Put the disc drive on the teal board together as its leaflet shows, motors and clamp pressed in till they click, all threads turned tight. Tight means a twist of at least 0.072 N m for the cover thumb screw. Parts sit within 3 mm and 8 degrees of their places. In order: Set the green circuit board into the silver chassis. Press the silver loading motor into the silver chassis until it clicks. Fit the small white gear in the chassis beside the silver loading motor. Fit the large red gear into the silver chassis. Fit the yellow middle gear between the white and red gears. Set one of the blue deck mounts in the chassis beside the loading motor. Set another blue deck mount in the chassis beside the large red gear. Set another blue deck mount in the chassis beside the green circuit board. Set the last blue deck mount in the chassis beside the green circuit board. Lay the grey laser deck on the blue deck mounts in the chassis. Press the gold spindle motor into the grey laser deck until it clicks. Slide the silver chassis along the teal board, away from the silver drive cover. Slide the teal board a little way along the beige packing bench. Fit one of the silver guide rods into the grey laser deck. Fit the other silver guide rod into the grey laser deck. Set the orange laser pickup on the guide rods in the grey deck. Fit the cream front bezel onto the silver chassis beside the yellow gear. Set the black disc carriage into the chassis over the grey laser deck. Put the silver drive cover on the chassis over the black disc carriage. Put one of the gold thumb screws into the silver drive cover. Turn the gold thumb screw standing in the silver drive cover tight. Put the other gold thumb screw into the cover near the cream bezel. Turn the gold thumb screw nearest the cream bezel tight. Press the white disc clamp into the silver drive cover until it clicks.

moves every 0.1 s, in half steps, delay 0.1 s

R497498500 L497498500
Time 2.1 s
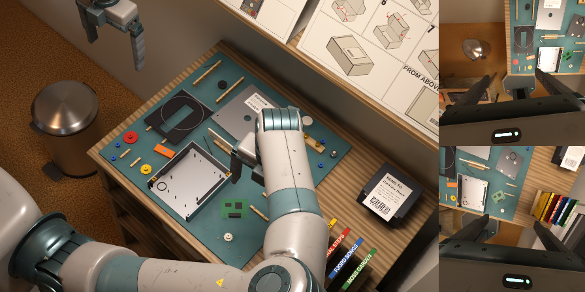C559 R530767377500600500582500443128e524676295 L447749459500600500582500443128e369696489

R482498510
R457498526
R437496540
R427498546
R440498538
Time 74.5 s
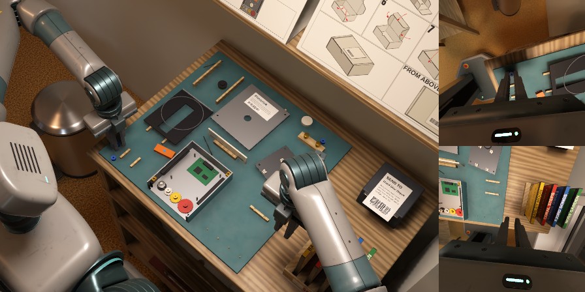C559 R543787366500600500574500433016e563726284 L440827443501600500576500565011e378751501

L527456482
L557452462
L582458446
L598464433
L604466430500500500500e642468463
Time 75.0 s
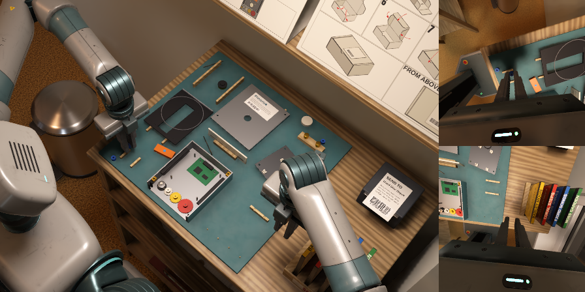C559 R543787366500600500574500433016e563726284 L453818435500600500576500565011e397744498

L604466430
L601470430
L598480433
L584500442
L555528463
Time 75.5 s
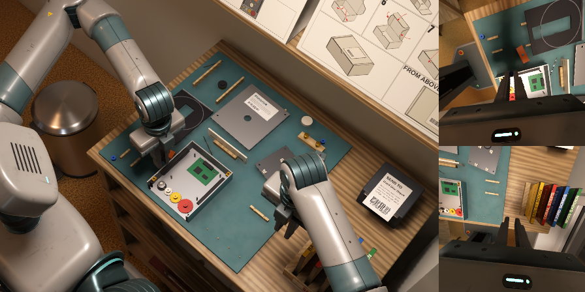C559 R543787366500600500574500433016e563726284 L475813420500600500576500565011e424740488

L524546482499500498500
L505538496
L497520500
hold
hold
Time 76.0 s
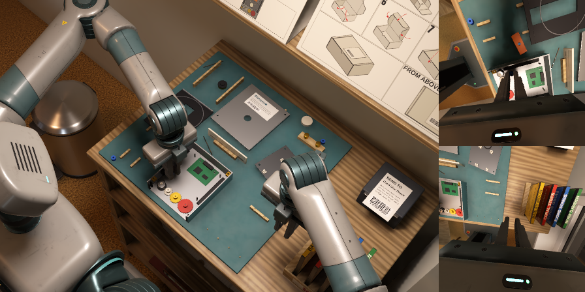C559 R543787366500600500574500433016e563726284 L478820418500600500576500565011e428744486

hold
L497500500
L496502498
L495504497501498502500
L495508497
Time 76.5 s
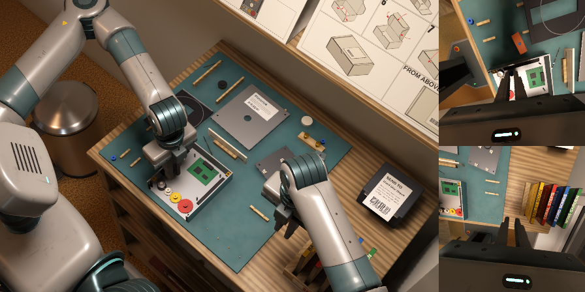C559 R543787366500600500574500433016e563726284 L478820418500600500576500565011e428745486

L496510498
L497512500
L497512500
L497512500
L497512500
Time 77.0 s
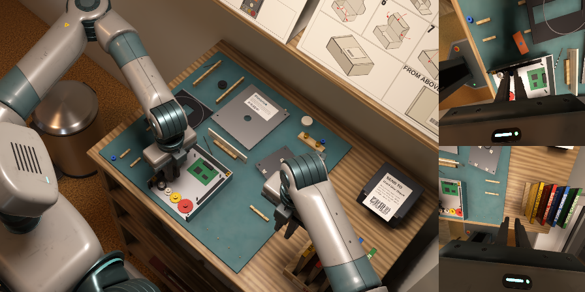C559 R543787366500600500574500433016e563726284 L478823418499600500576500565011e429747486

L497512500
L498512501
L498512501
L499510498e500502503
hold
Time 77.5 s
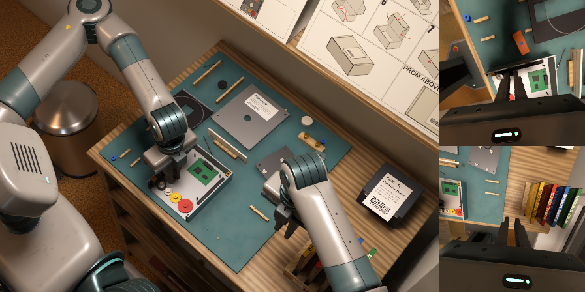C559 R543787366500600500574500433016e563726284 L478826418499600500576500565011e429748486

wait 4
L497498500
hold
hold
hold
R497498500500500500506 L497498500500500500510
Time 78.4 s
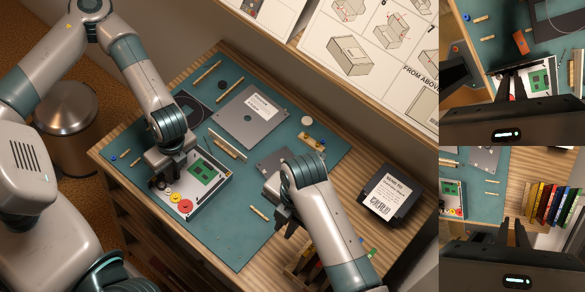C559 R543787366500600500574500433016e563725284 L478826418499600500576500565011e429748486

L497498500500500500506
R497498500
hold
R498500504 L499494498
R507512523500498500500 L499472498
R518530545500496500500 L497444503
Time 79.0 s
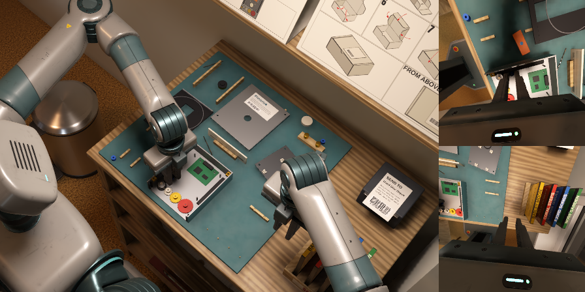C559 R543787366500600500574500433022e564725285 L478826418499600500576500565017e429747486

R530548572500492500500 L488414510
R538560588502490499500 L475396524499504498500
R542566598502490499500e518510595 L454402544499524498500
R541568601502490499500 L437416564500548500500
R543568603500490497500 L421436580500574500500
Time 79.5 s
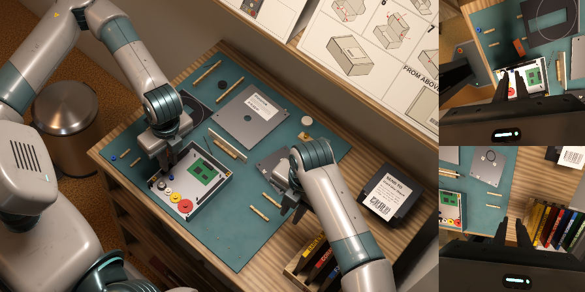C559 R551799383499600500578501438022e568727302 L473807423500600500580500559017e418735490

R543568603502490499500 L415446585500592500500
R545566603502490499500 L412452588500602500500e366502537
R545558606502490499500e500526605 L412454588501606502500e366504530
R549540610503490497500e494520610 L412454588501606502500e369510522
R551520616503490497500e486514614 L412454588501606502500e370514516
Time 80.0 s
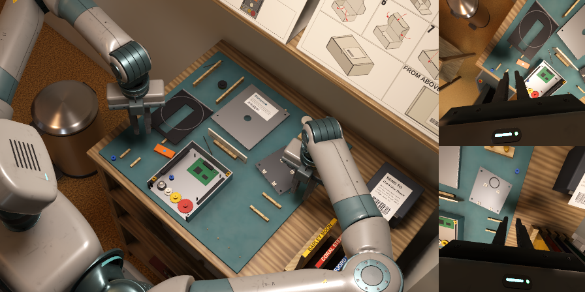C559 R561813405499600499583500444022e569732325 L456796442501600500600499494017e389735498

R553506621503490497500e482514618 L412454588501602502500e373518508
R553502621502490499500e473518623 L412458585501592502500e376516503
R554500622502490499500e467522625 L424468575501562502500e397514496
R553500621502490499500e458526630 L440480559501532502500e417512495
R553502618502490496500 L463490534
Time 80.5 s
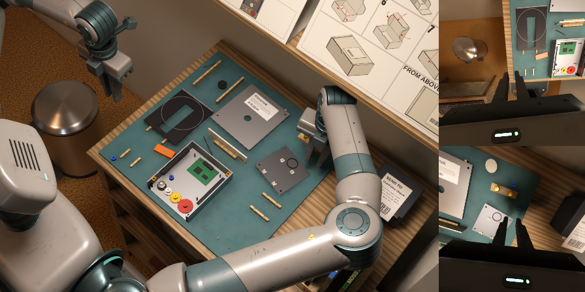C559 R573815431499600499587501450022e563736351 L438787460501600500576499435017e363738499

R550508612502492496500 L482496516
R537528581503494497500
R522546547
R510542515
hold
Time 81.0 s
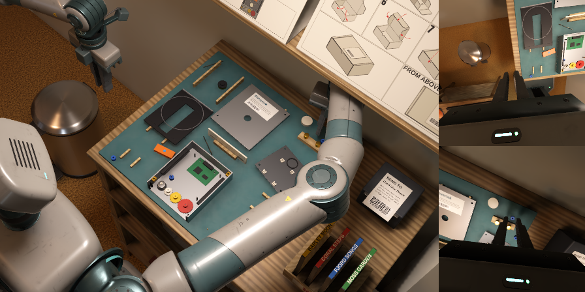C559 R581821450499600500589501455022e555745369 L435787463500600500574500433017e360739499

hold
hold
hold
hold
hold
L500498497
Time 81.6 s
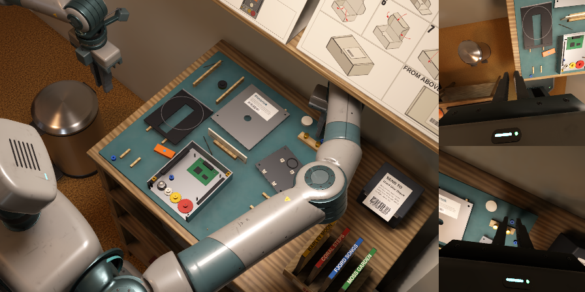C559 R581823450500600500589500455022e555745369 L435787463500600500575500433017e360739499

R499498496 L502498496
hold
hold
R500498497
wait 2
R499500496
R498502494499500498500
R499506493
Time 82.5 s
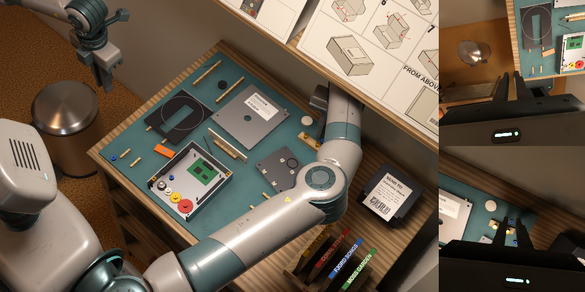C559 R581823450500600500589500455022e556745368 L435787463500600500574500433017e361739499

R498508494
R499510496
R500510497
R500510497
R499510498
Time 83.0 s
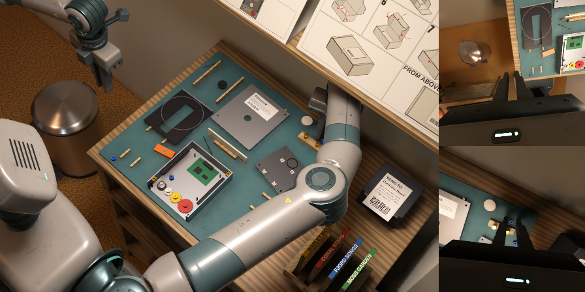C559 R581825449500600500589499455022e556746368 L435787463500600500575500433017e361739499

R499508498
hold
hold
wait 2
R497500497
Re500524506
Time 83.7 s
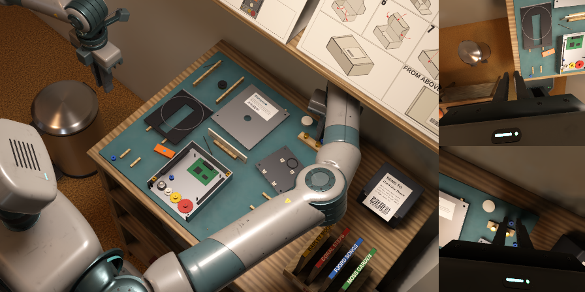C559 R581827449500600500589499455022e556747369 L435787463500600500575500433017e361739499

Re501536504
R500498497e501544502
Re500542503 Le503502500
Re497542505
hold
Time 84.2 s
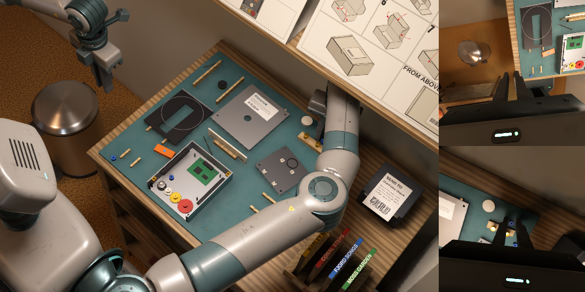C559 R581827449500600500589500455022e556754368 L435787463500600500575500433017e361738499

hold
hold
hold
R499498498500500500478
hold
hold
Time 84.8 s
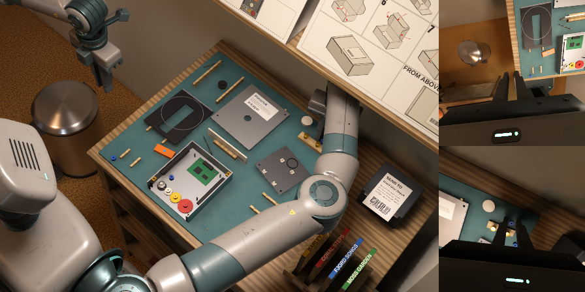C559 R581827449500600500589499455011e556756368 L435787463500600500575500433017e361738499

hold
R499492496
R499460496
R495428494500498500500
R473428484500490500500
R444454468500480500500
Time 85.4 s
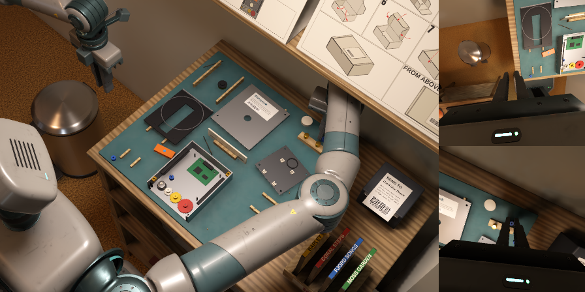C559 R581820449501600500589499455011e557752366 L435787463500600500575500433017e361738499

R415482452500470500500
R397488443500462503500
R386490437500458503500e528500440
R382490435500458503500e523496447
R382490435500458503500e516494457
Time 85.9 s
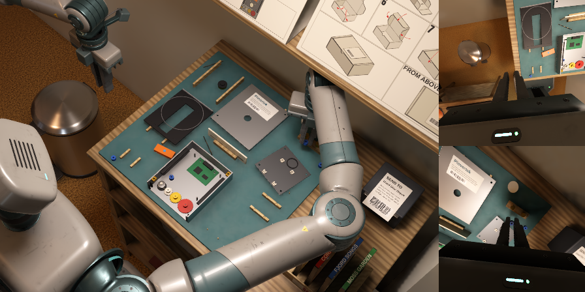C559 R562815439501600500598499478011e564751352 L435787463500600500575500433017e361738499

R380492436497458503500
R382492435497458503500
R380490436497458503500
R382488435500458503500
R381490433500456503500
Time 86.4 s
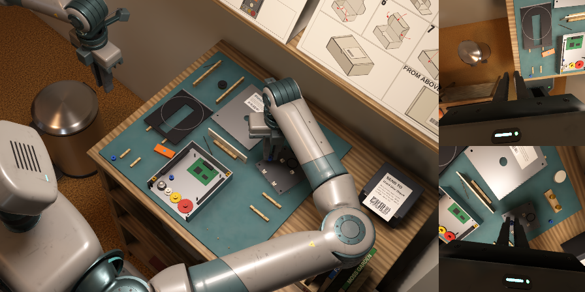C559 R537813426501600500600499509011e566750346 L435787463500600500575500433017e361739499

R382490435498456501500e500492503
R380490436498458501500
R380490436498458501500
R380494436497458503500
R386502437497464503500
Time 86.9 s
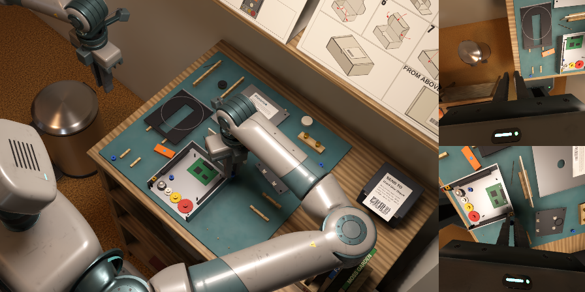C559 R511812413501600501592499540011e565748349 L435787463500600500574500433017e361739499

R393514442498472501500
R423536458500482503500
R455552475
R485546489
hold
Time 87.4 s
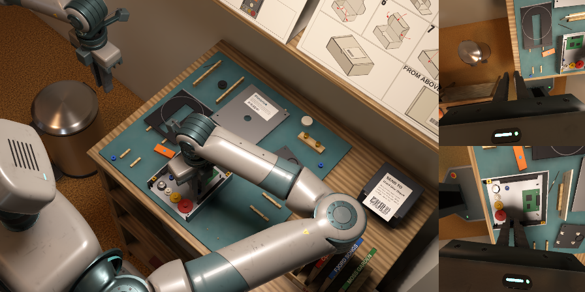C559 R494818404500600500584500555011e563753355 L435787463500600500574500433017e361739499

hold
hold
R499498498
hold
hold
hold
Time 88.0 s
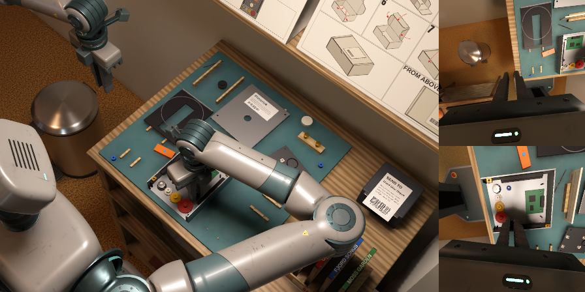C559 R494820404500600500584500555011e563754355 L435787463500600500575500433017e361738499

hold
R500500500
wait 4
R499500498500500497500
R498504501500502497500
R498508501
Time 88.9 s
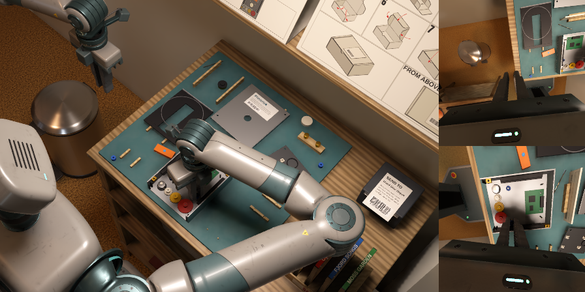C559 R494820404500600500584500555011e563754356 L435787463500600500575500433017e361738499

R500510500
R500512497
R500512497
R500512497
R499510498
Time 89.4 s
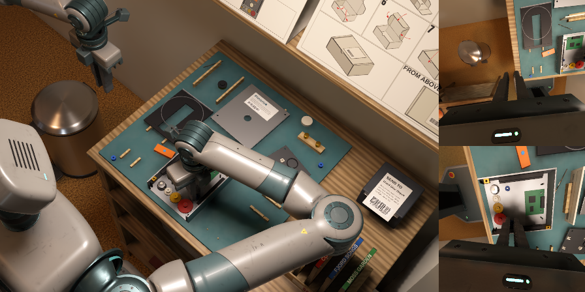C559 R494823404501600500584499554011e562756356 L435787463500600500575500433017e361738499

R499510498
R499510498
R500512497
R500510497
R500508497
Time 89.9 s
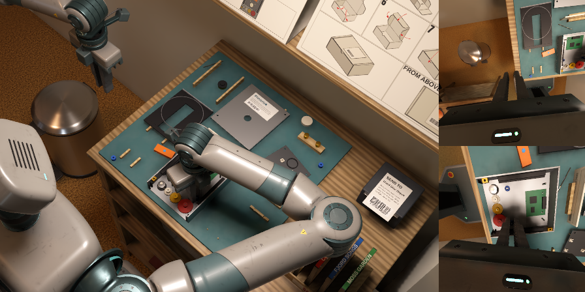C559 R494825404501600500584499554011e562758356 L435787463500600500575500433017e361738499

hold
hold
R500498497
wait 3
R499498498500500500510
R499498498500500500503
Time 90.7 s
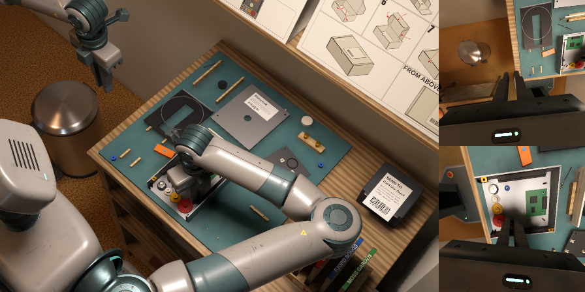C559 R494826404501600500584499554020e562758356 L435787463500600500575500433017e361739499

hold
R502476499
R506450500
R531430508500498500500
R561428519500496500500
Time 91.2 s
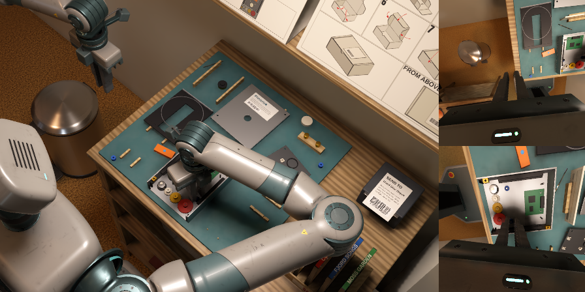C559 R495819405501600500584499554014e563754355 L435787463500600500575500433017e361738499

R593452529500486500500
R614482535500472500500
R623506537500462500500
R627514539502456499500
R629516540502456499500
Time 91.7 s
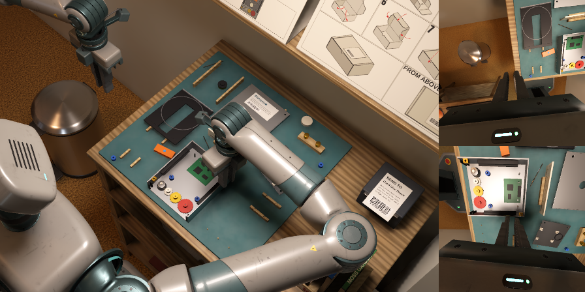C559 R518815412500600499572500570014e567752343 L435787463500600500575500433017e361739499

R629516540502456499500e509510471
R629516540502456499500e506506482
R629516540502454499500
R629516540502454499500
R627518542502456499500
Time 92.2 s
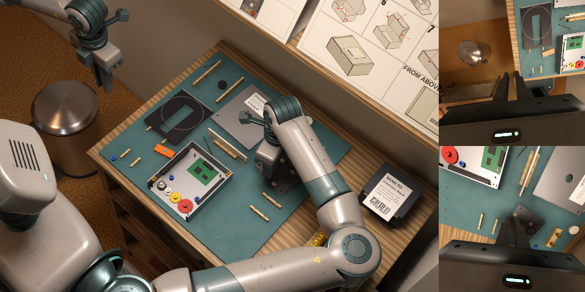C559 R546818421499600499544501590014e568754339 L435787463500600500575500433017e361739499

R627518542503458497500
R626518540503462497500
R611520535503472497500
R590522529e490506532
R557518520500494497500
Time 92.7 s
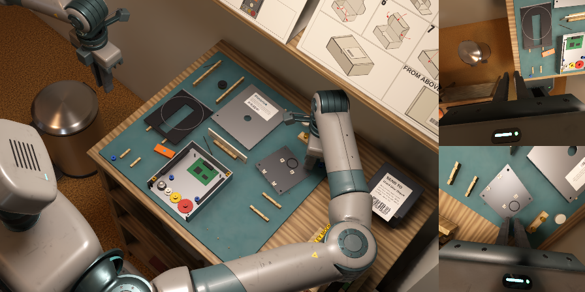C559 R572823429499600500521500598014e567757344 L435787463500600500574500433017e361738499

R527510511
hold
hold
hold
hold
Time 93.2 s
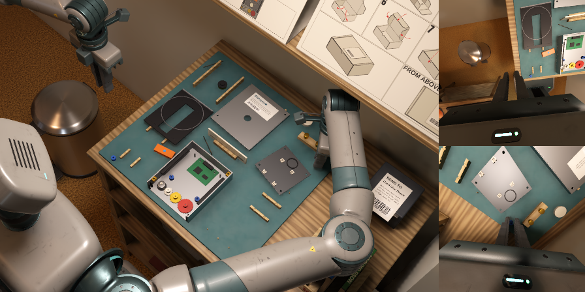C559 R575824430500600500521500598014e566756346 L435787463500600500575500433017e361738499

R499498498502500499508
hold
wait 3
R497500497
R497504497
R499506496
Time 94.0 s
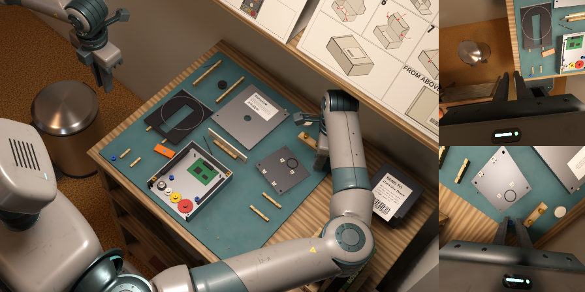C559 R575824430500600500521500598022e566757345 L435787463500600500575500433017e361738499

R499508496
R499510496
R499510498
R499506498
R499502498
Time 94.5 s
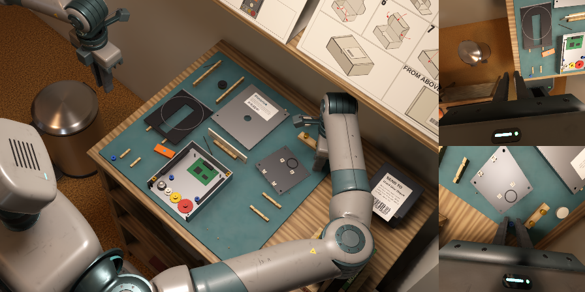C559 R575827430500600500521500598022e566758345 L435787463500600500575500433017e361738499

hold
hold
R499498498500500500478
hold
hold
hold
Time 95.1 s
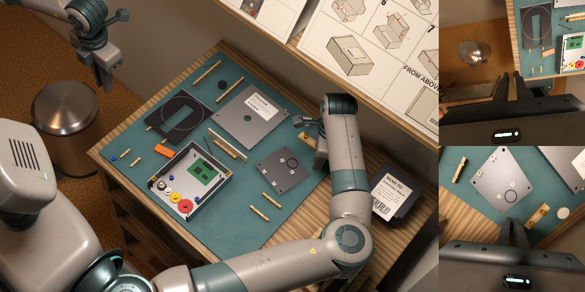C559 R575827430500600500521500598011e566758345 L435787463500600500575500433017e361738499

R495490497
R479470494
R454456492
R417454486
R389464481500498500500
R373472477498496501500e502486496
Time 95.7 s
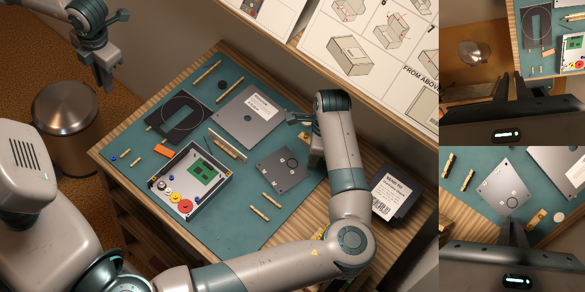C559 R566821429501600501521499598011e567755343 L435787463500600500575500433017e361738499

R368476478
R366476478500496503500
R367476479500496503500
R366478478498496501500
R367478476497496503500
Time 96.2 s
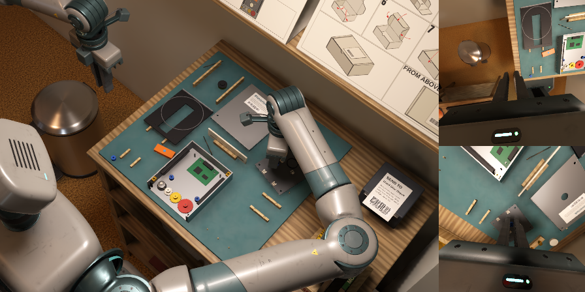C559 R538815425501600501518499598011e566752345 L435787463500600500575500433017e361738499

R367478476498496501500
R373478480500496503500e480486551
R387480481500496503500e479480549
R413490484e481490542
R448516489
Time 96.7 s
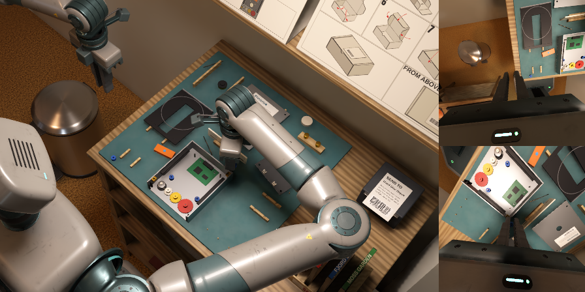C559 R511811421501600500515499599011e563749355 L435787463500600500575500433017e361739499

R478538493
R495550497
R500544497
R499526498 L500498497
R499510498
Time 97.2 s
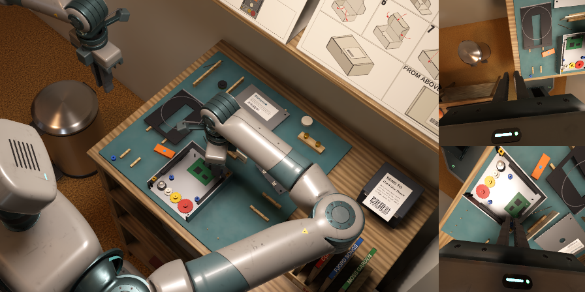C559 R507819420500600500515500599011e563755356 L435787463500600500575500433017e361738499

hold
hold
hold
R500502500500500497500
R501506502
R500508500
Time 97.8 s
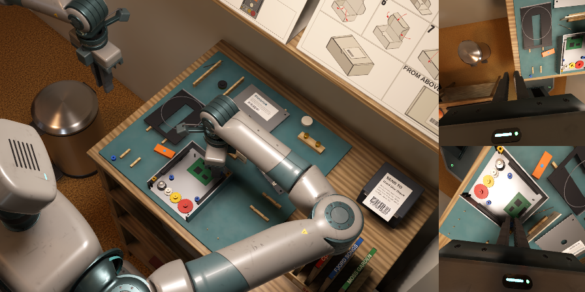C559 R507820420501600500515500599011e562755356 L435787463500600500575500433017e361738499

R502510499
R500512497
R500512497
R499512498
R499512498
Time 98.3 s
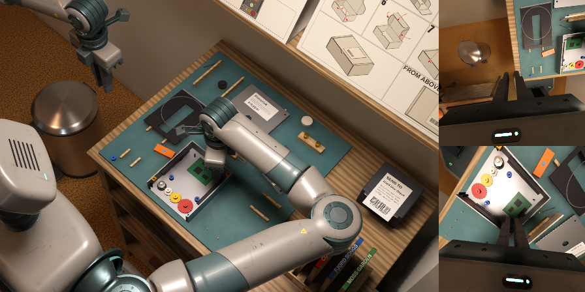C559 R507823420501600500515500599011e562757356 L435787463500600500575500433017e361738499

R499512498
R500512497
R500512497
R500510497
hold
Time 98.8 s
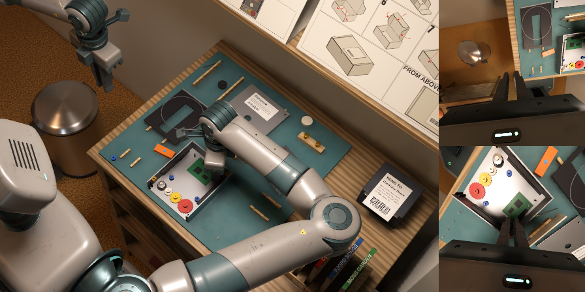C559 R507826420501600500515500599011e562758356 L435787463500600500574500433017e361738499

hold
hold
R500498497
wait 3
R499500498500500500510
R499500498500500500504
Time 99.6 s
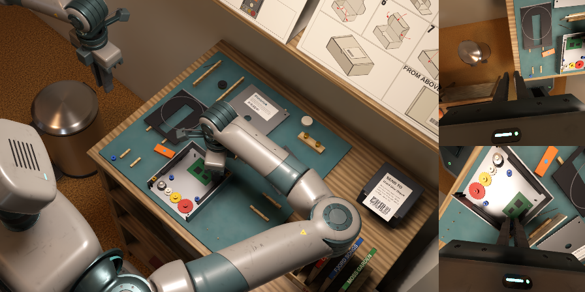C559 R507826420501600500515500599016e562758356 L435787463500600500575500433017e361738499

R499494498 L503498503
R499470498 L508496525
R490444501 L517496548
R461428504500504500500 L526494577
R428432508500516500500 L532492596
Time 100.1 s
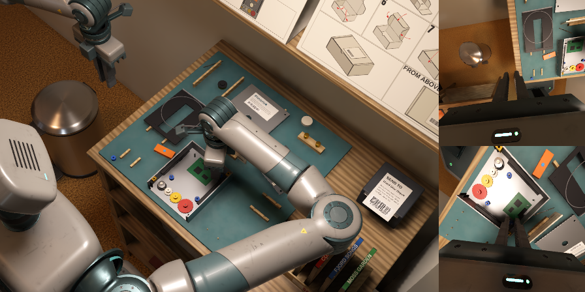C559 R505819421501600500515500599015e562754358 L438786470500600500574500433017e361740499

R401458513500548500500 L534492605e513506502
R388486514500580500500 L534494602e513484500
R383506513498600501500 L530500588e512478498
R383512513500608503500 L524504569
R383514513501610502500 L516506544
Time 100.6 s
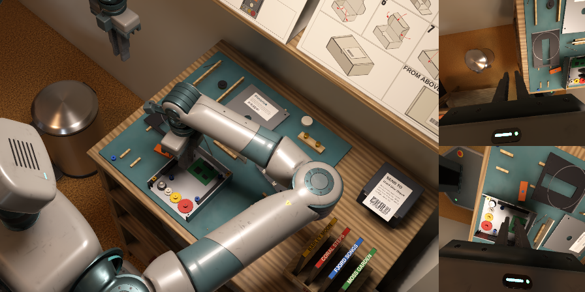C559 R482815424501600500564500576015e551751376 L445786491500600499575500433017e363738499

R384514515500610500500
R381514514500612500500
R378514514501614502500
R375514514501612502500e410502579
R374516515501604502500
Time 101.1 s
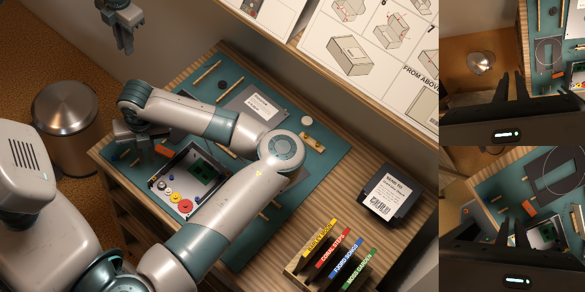C559 R456818428501600500600499503015e533752395 L446787494500600500575500433017e363739499

R384520515501582502500
R404528511501550502500 L502496499
R434528506
R467520502
hold
